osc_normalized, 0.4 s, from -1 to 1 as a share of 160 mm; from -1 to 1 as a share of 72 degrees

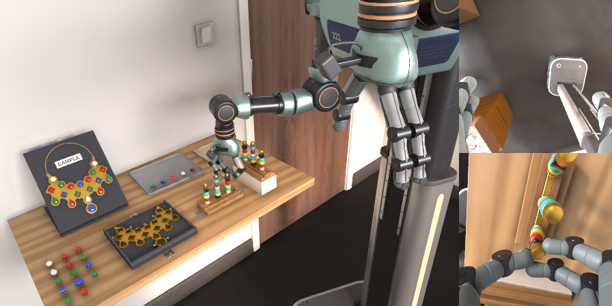R 383 -238 79, 0 0 -100, 62 -79 0, 0, tips 0 -10 129, 12 15 131, -12 -3 127. L 349 385 495, 0 0 -100, 0 -100 0, 126, tips 0 75 145, 12 -74 147, -12 -74 147. Base. Camera 630 745 739, -22 -84 -49, -95 29 -8

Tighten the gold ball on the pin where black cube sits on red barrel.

[0.000, 0.015, 0.000, -0.002, -0.001, -0.230, 1.00, 0.000, 0.006, 0.002, 0.000, -0.010, -0.009, 0.000, -0.007, 0.001, 0.000, 0.000, 0.000, 0.000, 0.000, 0.000, -1.00, 0.000, 0.000, 0.000, 0.000, 0.000, 0.000, 0.000, 0.000, 0.000, 0.000, 0.000, 0.000]
